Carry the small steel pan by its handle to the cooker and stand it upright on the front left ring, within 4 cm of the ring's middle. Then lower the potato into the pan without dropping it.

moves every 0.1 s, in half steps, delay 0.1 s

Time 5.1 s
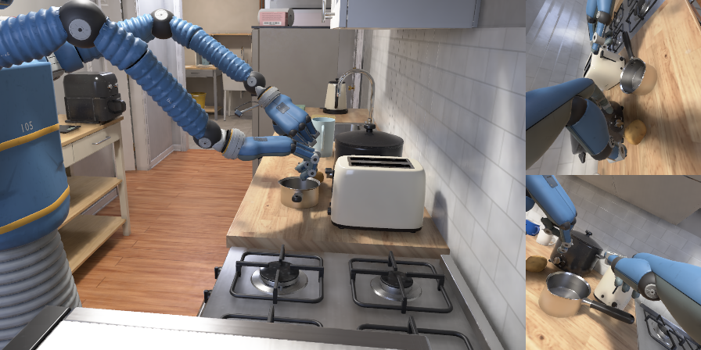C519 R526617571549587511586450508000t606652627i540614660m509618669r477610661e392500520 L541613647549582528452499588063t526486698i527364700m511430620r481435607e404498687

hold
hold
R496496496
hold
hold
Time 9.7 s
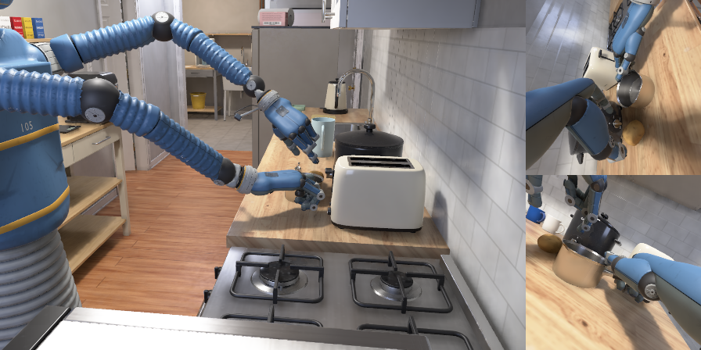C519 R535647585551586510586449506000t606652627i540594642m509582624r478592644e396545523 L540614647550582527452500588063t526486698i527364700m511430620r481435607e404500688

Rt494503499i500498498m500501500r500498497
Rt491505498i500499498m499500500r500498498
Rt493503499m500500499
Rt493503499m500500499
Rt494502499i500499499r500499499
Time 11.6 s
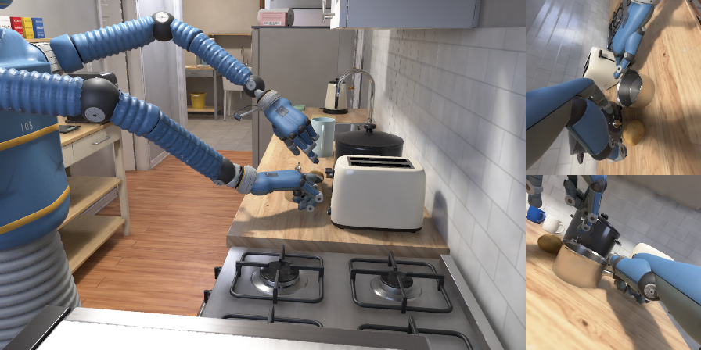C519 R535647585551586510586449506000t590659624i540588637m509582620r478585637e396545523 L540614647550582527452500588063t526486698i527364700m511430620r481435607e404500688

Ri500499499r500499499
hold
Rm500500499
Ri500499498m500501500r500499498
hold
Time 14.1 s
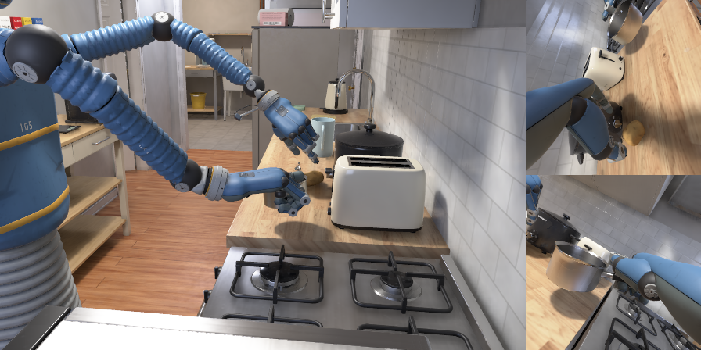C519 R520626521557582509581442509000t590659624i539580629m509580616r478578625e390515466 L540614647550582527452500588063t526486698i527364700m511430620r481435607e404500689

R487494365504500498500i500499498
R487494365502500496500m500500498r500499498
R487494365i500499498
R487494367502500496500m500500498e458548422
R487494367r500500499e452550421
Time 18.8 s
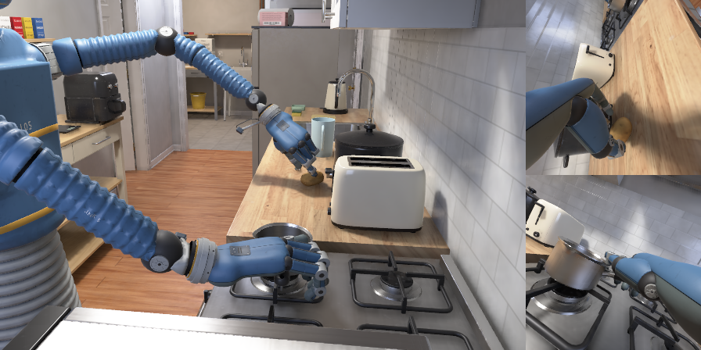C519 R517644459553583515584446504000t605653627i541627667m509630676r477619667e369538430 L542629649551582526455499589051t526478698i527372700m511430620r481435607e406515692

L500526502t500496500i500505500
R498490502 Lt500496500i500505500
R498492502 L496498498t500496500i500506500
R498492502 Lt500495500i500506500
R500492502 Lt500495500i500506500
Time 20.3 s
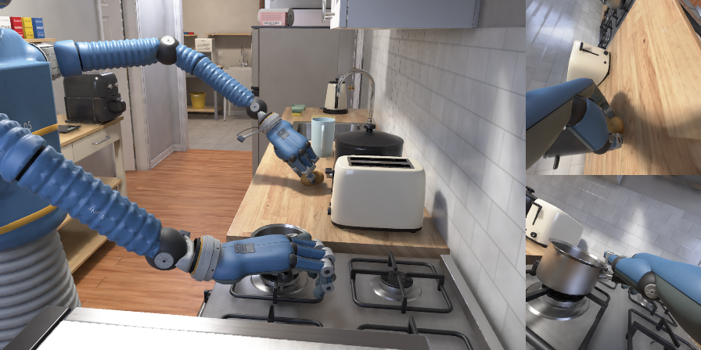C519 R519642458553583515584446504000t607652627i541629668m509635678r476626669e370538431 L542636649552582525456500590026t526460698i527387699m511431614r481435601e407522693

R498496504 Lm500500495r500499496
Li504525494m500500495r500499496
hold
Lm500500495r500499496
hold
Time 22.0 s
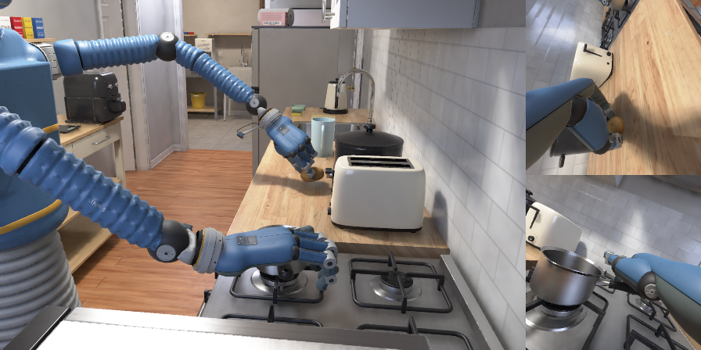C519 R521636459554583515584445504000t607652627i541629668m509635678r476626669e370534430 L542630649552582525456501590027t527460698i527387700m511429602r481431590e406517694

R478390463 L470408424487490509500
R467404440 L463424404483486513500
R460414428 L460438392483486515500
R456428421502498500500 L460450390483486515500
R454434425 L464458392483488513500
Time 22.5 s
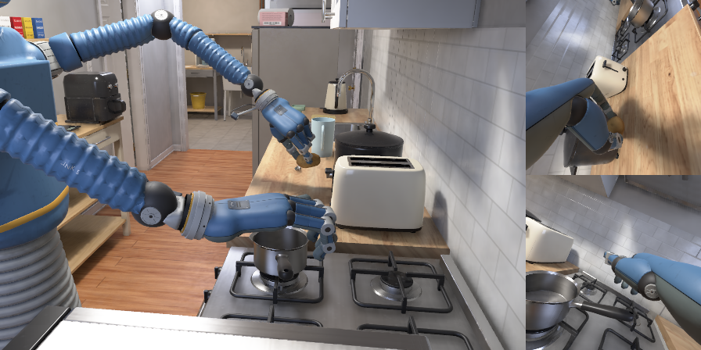C519 R516615449553583515584446504000t607652627i541629668m509635678r476626669e360520421 L536612633545587520449507586027t527460698i527387700m511429602r481431590e405497686

R458444436 L469464408485488511500
R465452446e458530468 L476472427489492509500e509496452
R472462456e483498489 L479478439492494508500e509500446
R476466463e504470506 L483480447492494506500
R472460458e507446512 L482478433488492507500
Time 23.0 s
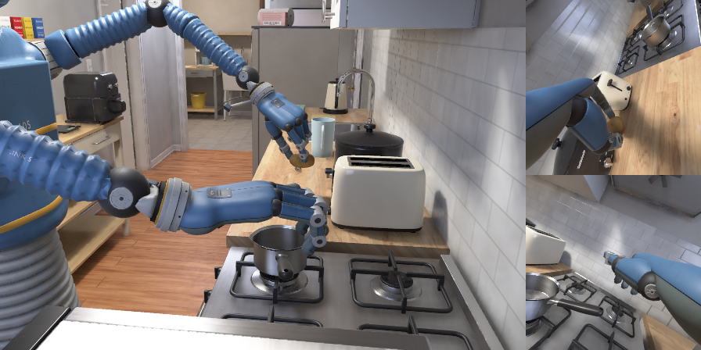C519 R510603433553583515584445505000t607652627i541629668m509635678r476626669e346523410 L529606612536592514442511580027t527460698i527387700m511429602r481431590e405488673

R467452444e511432517 L477472411485490509500
R465450440e511428521 L472468390483490509500
R469460448e519440523 L471468380485490509500
R478472467e523458523 L471472378485488511500
Re529474524 L475474380483488511500
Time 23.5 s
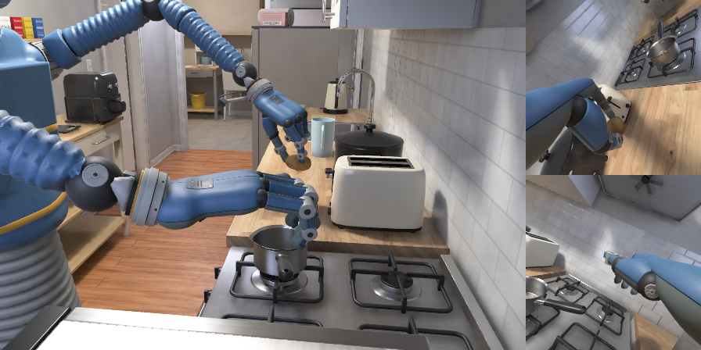C519 R504594420555582516583444504000t607652627i541629668m509635678r476626669e341512409 L524601591529596506435515574027t527460698i527387700m511429602r481431590e404482659

L477476381481488511500
R498496506498502502500 L478474383481488509500
L477474381481488509500
R496496504 L475474378481488509500
L475476376481488509500
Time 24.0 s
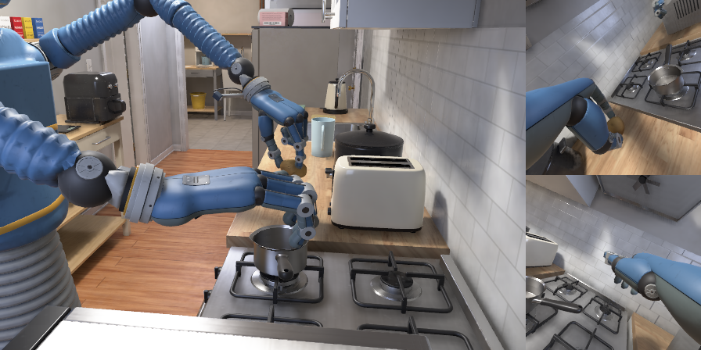C519 R503593418554583516584445504000t607652627i541629668m509635678r476626669e341508410 L520597563519598495426518565027t526460698i527387700m511429602r481431590e403480640

L477480377483488509500
L481482379483488509500
L485482379481488509500
L487484379479486509500
L489490379477486511500
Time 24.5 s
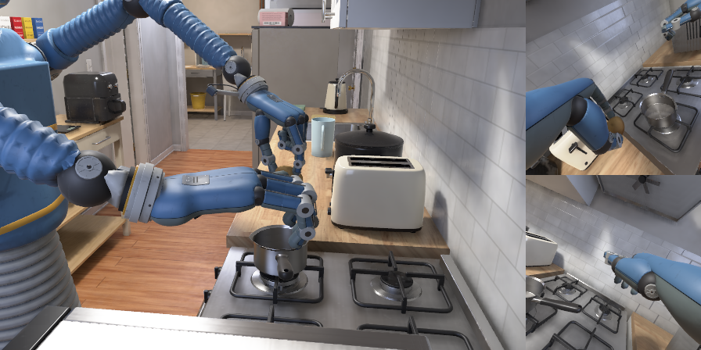C519 R503593418554583515584445504000t607652627i541629668m509635678r476626669e341508410 L515593534511598484419518555027t526460698i527387700m511429602r481431590e401482621

L493494377477484511500
L497496378479484509500
L496506384479486509500
L496518394480486507500
L497534418482488505500
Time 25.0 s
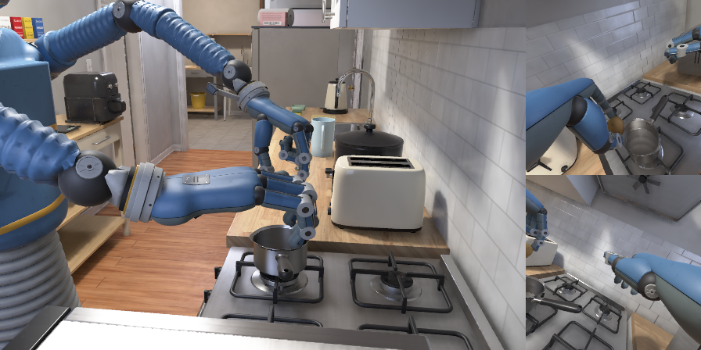C519 R503593418554583515584445504000t607652627i541629668m509635678r476626669e341508410 L514592505503595470411516543027t526460697i527387700m511429602r481431590e400494602

L497552446
L497564474494496498500
L496574494
L496570506
L497560510
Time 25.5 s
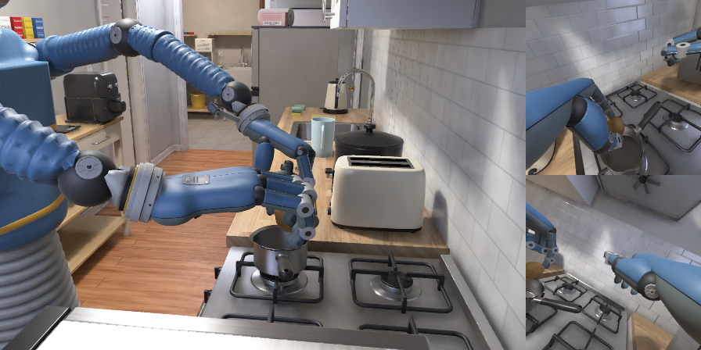C519 R503593418554583515584445504000t607652627i541629668m509635678r476626669e341508410 L514604491501593463408516537027t526460697i527387700m511429602r481431590e400511593

L497540512
L497520510
L495504510
hold
hold
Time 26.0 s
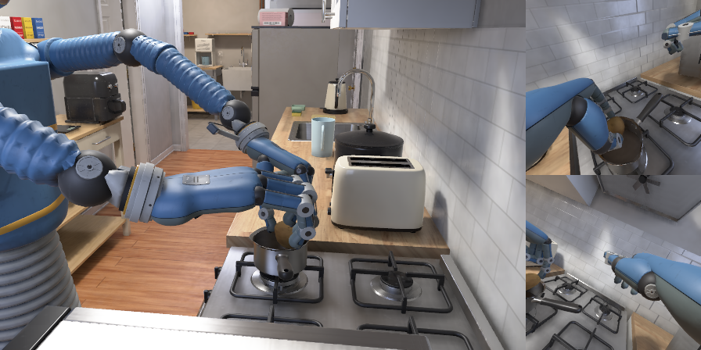C519 R503593418554583516584445504000t607652627i541629668m509635678r476626669e341508410 L514614491502593463409517537027t526460697i527387700m511429602r481431590e401516593

hold
L496498508
L493502510
L489504509
L489506511
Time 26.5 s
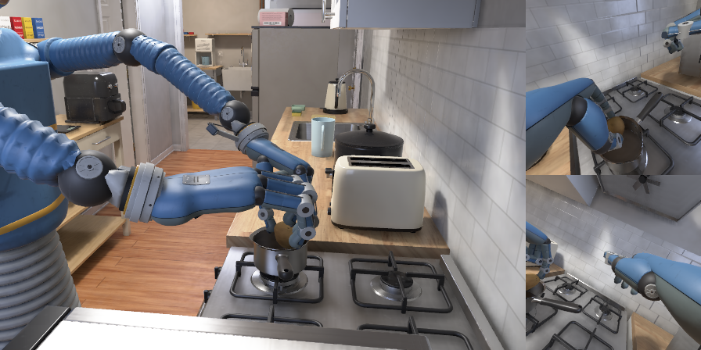C519 R503593418553583516584445504000t607652627i541629668m509635678r476626669e341508410 L514614491502593463409517537027t526460697i527387700m511429602r481431590e401516593

L489506511
L489508511
L491508510
L491508510
L491508510
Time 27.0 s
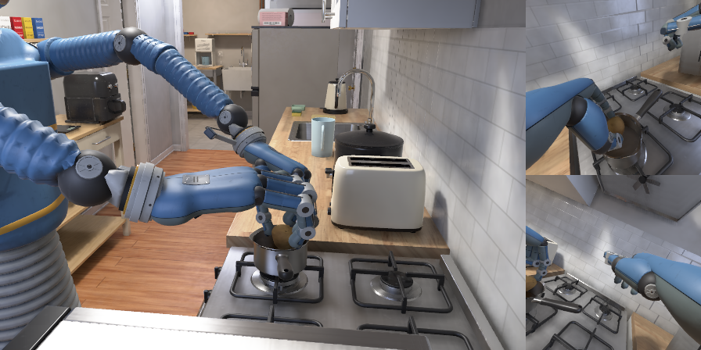C519 R503593418553583516584445504000t607652627i541629668m509635678r476626669e341508410 L512617492503593463409518537027t526460697i527387700m511429602r481431590e402515594

L494508508
L496508508
L496510506
L496510506
L496510506t503477495m500499499
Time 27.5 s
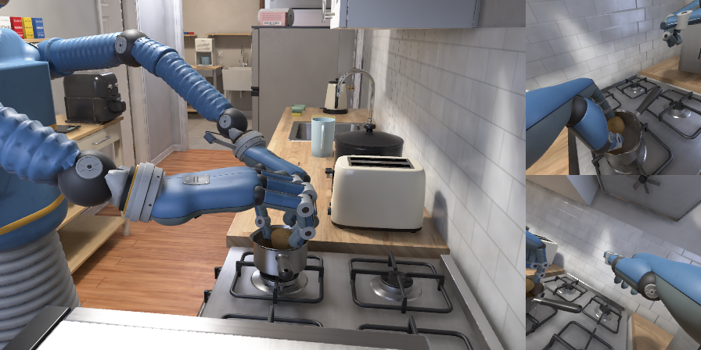C519 R503593418553583516584445504000t607652627i541629668m509635678r476626669e341508410 L512620493503593463409517537027t526460697i527387700m511429602r481431590e402517594

L496510508
L496508508
R496494508 L495494510
hold
L496494506
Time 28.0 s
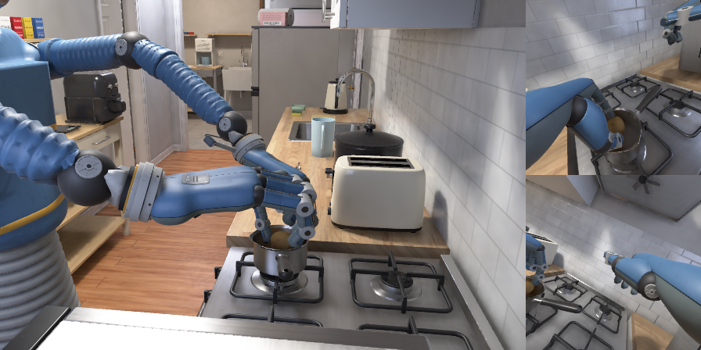C519 R503593418554583516584445504000t607652627i541629668m509635678r476626669e341508410 L512621493503593463409517537027t528460698i527387700m511428601r481431590e402518594

hold
hold
hold
Lt501481496i503520495
Lt500493499i501508499
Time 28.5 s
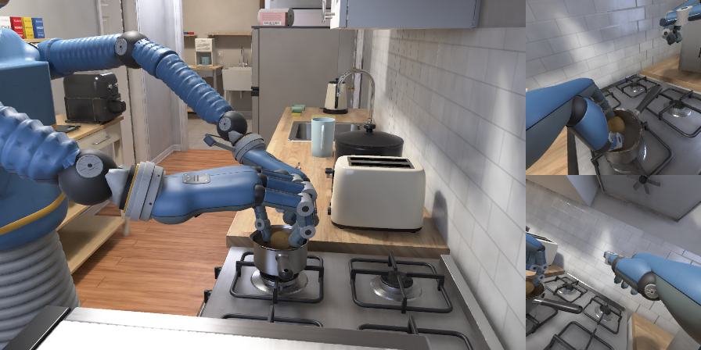C519 R503593419553583516584445504000t607652627i541629668m509635678r476626669e341508410 L512621493503593463409517537027t528460698i527387700m511428601r481431590e402518594

Lt500501500i500499500
Lt500502500i499498500
Lt500503500i499497500
Lt500503500i500497500
hold
Lt500503500i500499500m500501505r500502504
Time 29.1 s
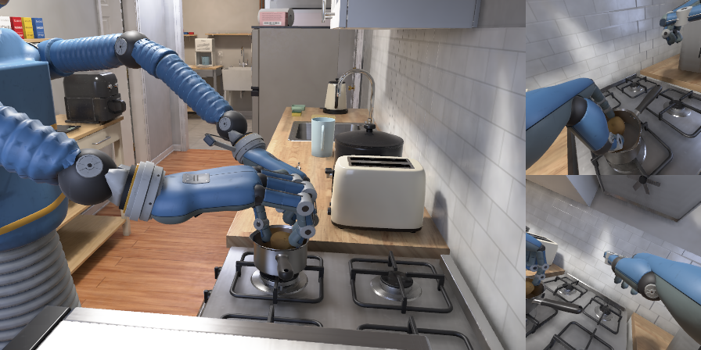C519 R503593419553583516584445504000t607652627i541629668m509635678r476626669e341508410 L512621493503593463409517537033t527464698i527384700m511428601r481431590e402518594

L496496506i500501500m500501509r500502508
L496482506t499502500m500501509r500502508
L496464506m500500510r500501509
L498444506m500500509r500502508
L496432508m500502506
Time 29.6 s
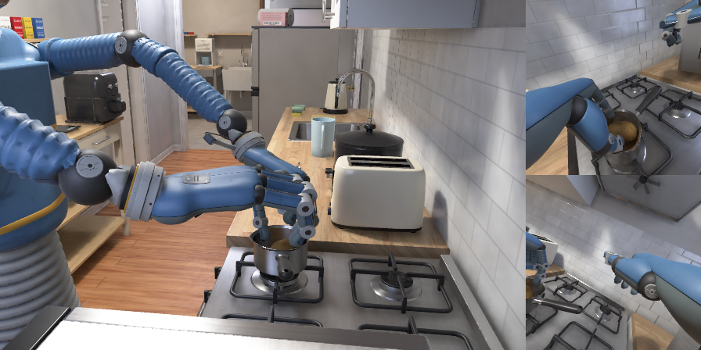C519 R503593419553583516584445504000t607652627i541629668m509635678r476626669e341508410 L512619492503593463409518537035t527467698i527383700m511429611r481434600e402516594

L495412510i499500500m500501505r500501503
L491396516r500500502
L484384531
L471386552
L460396574
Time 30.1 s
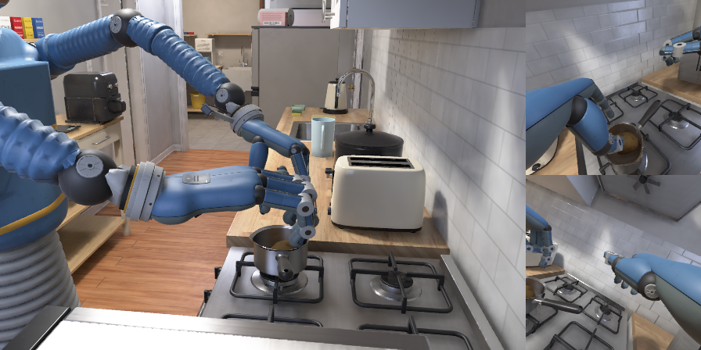C519 R503593419553583516584445504000t607652627i541629668m509635678r476626669e341508410 L511600494504593462409518536035t526467698i526383700m511430619r481436606e399500596

R496496504 L451406585
L451416587
L453424584
L462440568
L471456552
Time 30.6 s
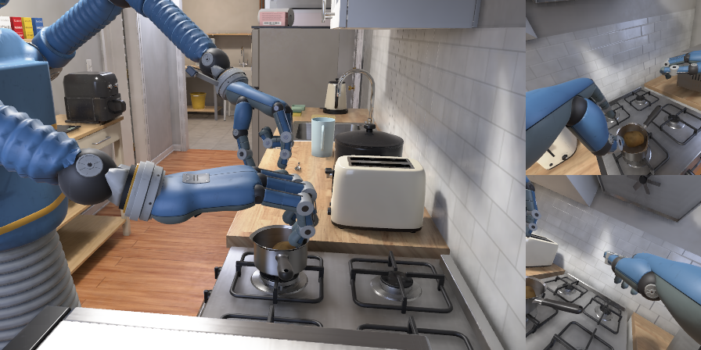C519 R503593419553583516584445504000t607652627i541629668m509635678r476626669e341508410 L501579511506592462409520535035t526467698i526383700m511430619r481436607e393472612

L482474529
L491488514
hold
hold
hold
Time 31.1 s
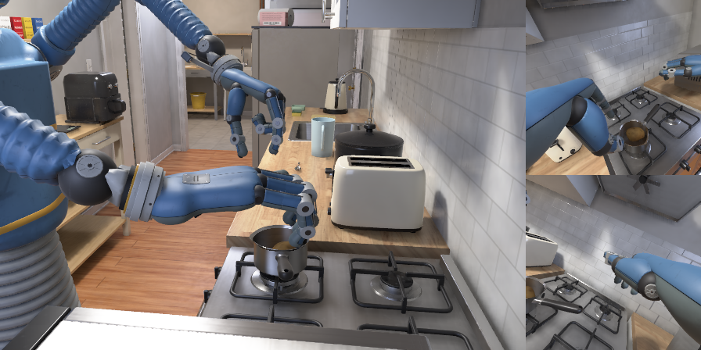C519 R503593418553583516584445504000t607652627i541629668m509635678r476626669e342508410 L497574517503593463409518536035t526467698i526383700m511430619r481436607e390466618

hold
hold
L496496506
L498496508
hold
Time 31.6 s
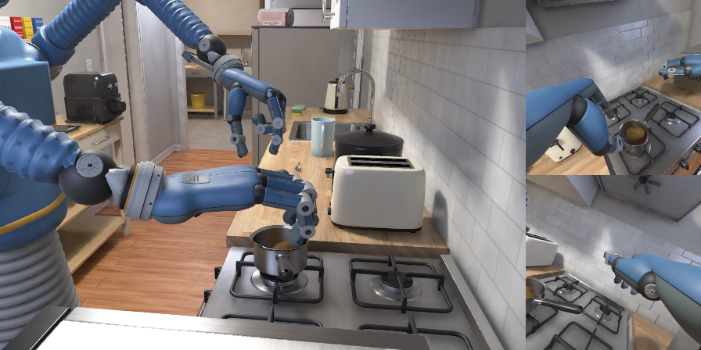C519 R503593419554583516584445504000t607652627i541629668m509635678r476626669e341508410 L497574517503593463409517537035t526467698i526383700m511430619r481436607e390466618

hold
hold
hold
hold
hold
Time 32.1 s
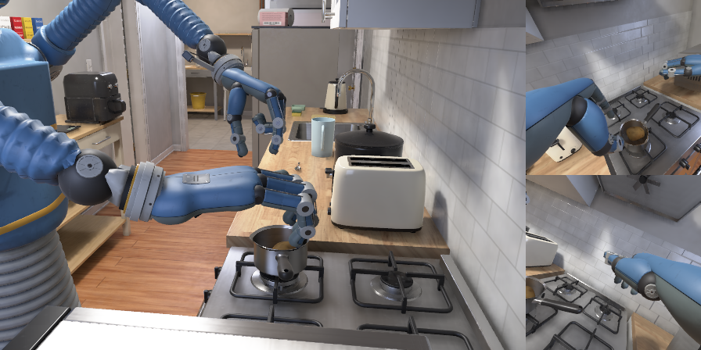C519 R503593418553583516584445504000t607652627i541629668m509635678r476626669e341508410 L497574518503593463409517537035t526467698i526383700m511430619r481436607e390466619

hold
hold
hold
hold
hold
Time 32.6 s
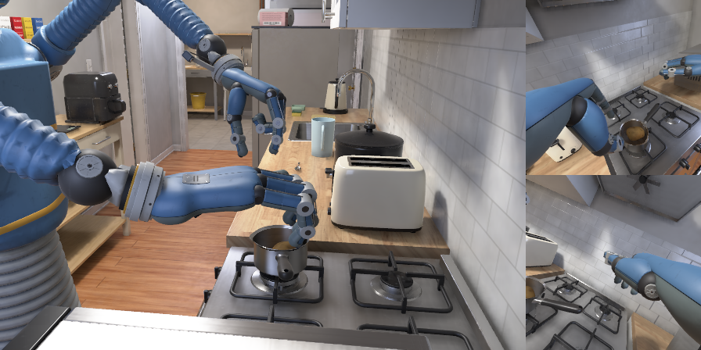C519 R503593418553583516584445504000t607652627i541629668m509635678r476626669e341508410 L497574518503593463409517537035t526467698i526383700m511430619r481436607e390466619

done
